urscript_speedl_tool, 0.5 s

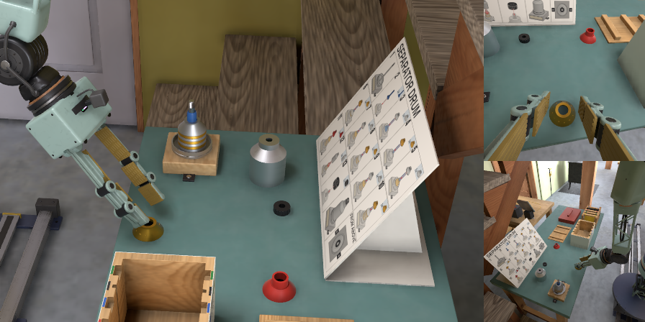R -151 906 1084, 61 76 -21, -32 0 -95, 56. Camera 971, 2 60 80, 100 -3 0

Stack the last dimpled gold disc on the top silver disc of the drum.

speedl(in_tool([-0.014, -0.001, 0.034, 0.00, 0.00, 0.00]), a=5)
rq_move(174)
